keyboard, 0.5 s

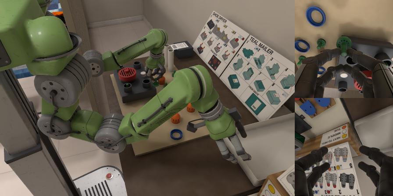R 225 525 392, 56 82 -11, 18 0 98, 60, tips 18 -38 147, 18 38 147, -18 38 147, -18 -38 147. L -5 682 982, -9 97 23, -91 1 -41, 8, tips 19 11 146, 18 -12 146, -18 -6 145, -18 5 146. Base. Camera 839, -4 65 76, 100 6 0

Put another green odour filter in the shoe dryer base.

L> a47 f2 w45 k1 x8
